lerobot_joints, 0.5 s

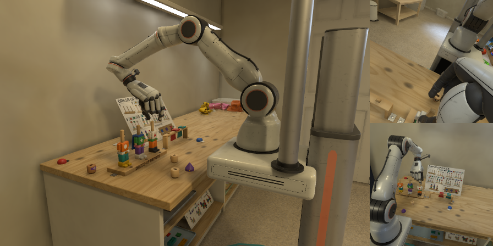R joints -2 40 73 -60 133 136, 576 -67 192, -1 -24 -97, -100 -3 2, 27, tips 21 33 176, 22 100 178, 9 62 103, -14 56 91, -30 54 82. Torso joints 491. Base. Camera -113 870 415, 47 -86 -21, -88 -48 0
{"j1.pos": -1.5, "j2.pos": 40.3, "j3.pos": 73.0, "j4.pos": -60.3, "j5.pos": 133.3, "j6.pos": 136.2, "grip.pos": 20, "thumb_x.pos": 21.4, "thumb_y.pos": 33.3, "thumb_z.pos": 176.4, "index_x.pos": 21.8, "index_y.pos": 100.5, "index_z.pos": 177.9, "middle_x.pos": 8.6, "middle_y.pos": 61.9, "middle_z.pos": 103.4, "ring_x.pos": -14.1, "ring_y.pos": 56.4, "ring_z.pos": 90.5, "little_x.pos": -30.3, "little_y.pos": 54.4, "little_z.pos": 81.9, "t1.pos": 490.8, "forward.pos": 0.0, "left.pos": 0.0, "turn_left.pos": 0.0}

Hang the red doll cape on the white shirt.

{"j1.pos": 10.4, "j2.pos": 46.2, "j3.pos": 67.8, "j4.pos": -65.0, "j5.pos": 129.1, "j6.pos": 128.0, "grip.pos": 20, "thumb_x.pos": 21.7, "thumb_y.pos": 33.6, "thumb_z.pos": 176.4, "index_x.pos": 21.6, "index_y.pos": 99.9, "index_z.pos": 177.8, "middle_x.pos": 8.7, "middle_y.pos": 61.7, "middle_z.pos": 105.7, "ring_x.pos": -14.1, "ring_y.pos": 57.3, "ring_z.pos": 94.1, "little_x.pos": -30.2, "little_y.pos": 55.7, "little_z.pos": 84.8, "t1.pos": 490.9, "forward.pos": 0.0, "left.pos": 0.0, "turn_left.pos": 0.0}
